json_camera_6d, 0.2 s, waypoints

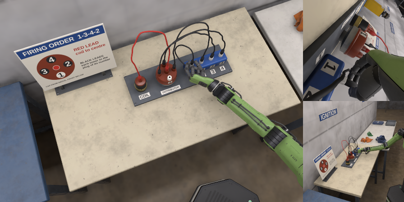R 201 -181 1264, -20 -92 35, -98 16 -14, 15, tips 10 33 123, 25 62 125, 8 63 126, -11 43 56. Base. Camera 1242, 0 -32 -95
{"arm": {"position": [0.201, -0.181, 1.264], "rotation": [-0.079, 0.366, 0.927, -0.977, 0.156, -0.145], "gripper": 0.015, "thumb": [0.010, 0.033, 0.123], "index": [0.025, 0.062, 0.125], "middle": [0.008, 0.063, 0.126], "ring": [-0.011, 0.043, 0.056]}, "base": [0.000, 0.000, 0.000]}

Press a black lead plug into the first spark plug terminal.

{"arm": {"position": [0.204, -0.170, 1.250], "rotation": [-0.079, 0.362, 0.929, -0.976, 0.160, -0.145], "gripper": 0.024, "thumb": [0.013, 0.027, 0.124], "index": [0.024, 0.067, 0.126], "middle": [0.007, 0.067, 0.125], "ring": [-0.011, 0.042, 0.060]}, "base": [0.000, 0.000, 0.000]}
